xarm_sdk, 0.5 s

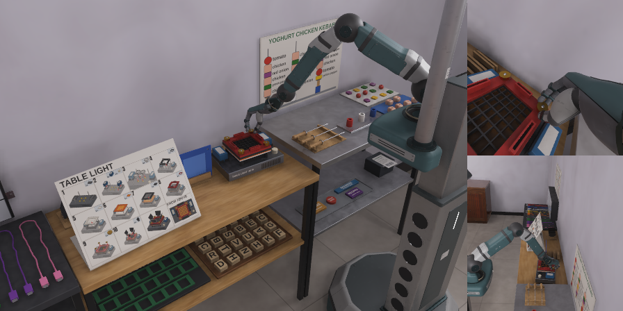R 613 349 119, -1 31 -95, 99 15 4, 15, tips 7 33 123, 23 61 125, 6 64 125. Base. Camera -705 1293 1033, 71 -46 -54, -56 -83 -3
arm.set_servo_cartesian([613.3, 348.7, 119.3, 177.6, -18.0, 99.1])
arm.set_gripper_position(131)
arm.move_thumb(7.0, 32.9, 123.0)
arm.move_index(23.4, 61.0, 125.2)
arm.move_middle(5.8, 64.2, 125.0)
base.move(0.0, 0.0, 0.0)

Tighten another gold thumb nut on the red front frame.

arm.set_servo_cartesian([613.7, 349.9, 118.1, 177.7, -18.1, 99.0])
arm.set_gripper_position(0)
arm.move_thumb(25.1, 56.6, 114.3)
arm.move_index(21.1, 49.1, 120.7)
arm.move_middle(5.3, 50.6, 119.7)
